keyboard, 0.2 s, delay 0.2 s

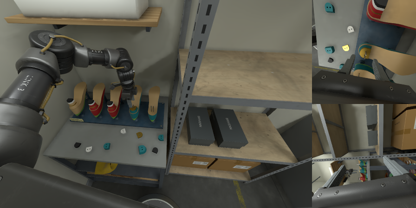R 215 771 -105, 14 -10 98, 14 99 8, 110. L -153 536 520, 1 100 0, 9 0 100, 51. Base. Camera 745, 0 73 69, 100 0 0

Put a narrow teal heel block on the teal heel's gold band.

L> a22 f19 s40 e12
